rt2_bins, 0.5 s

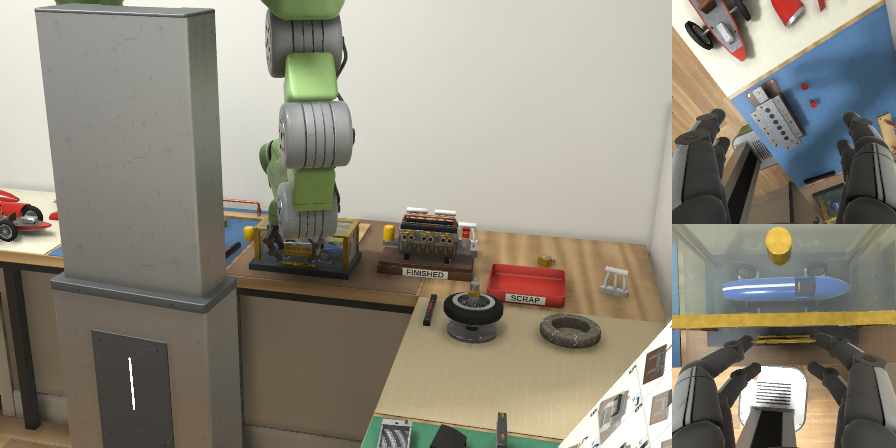R 411 -46 60, 34 3 -94, 9 -100 0, 67, tips 18 -41 147, 18 41 147, -18 36 147, -18 -36 147. L 482 508 207, 0 0 -100, 90 -44 0, 126, tips 18 74 147, 18 -74 147, -18 -74 147, -18 74 147. Base. Camera -1172 -695 733, 89 31 -34, 33 -94 0

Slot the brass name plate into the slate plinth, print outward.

0 128 128 122 128 128 128 150 128 128 128 128 128 128 128 128 128 128 128 128 128 128 128 128 128 128 0 128 128 128 128 128 128 128 128 128 128 128 128 128 128 128
